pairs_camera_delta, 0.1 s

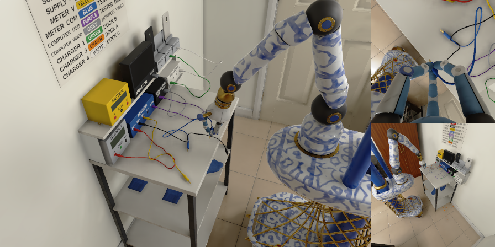R 101 28 1180, -20 67 72, -7 -74 67, 4, tips 0 -8 145, 9 4 146, -10 5 146. Base. Camera 1749, -4 -74 -67

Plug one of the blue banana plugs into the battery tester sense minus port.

position x=-42 y=-21 z=+24 rotation rx=-2.8 ry=+6.4 rz=+16.9 grip=+1 thumb thumb_x=+0 thumb_y=+13 thumb_z=-8 index index_x=-22 index_y=-10 index_z=-14 middle middle_x=+21 middle_y=-11 middle_z=-14 | base forward=+0 left=+0 turn_left=+0.0
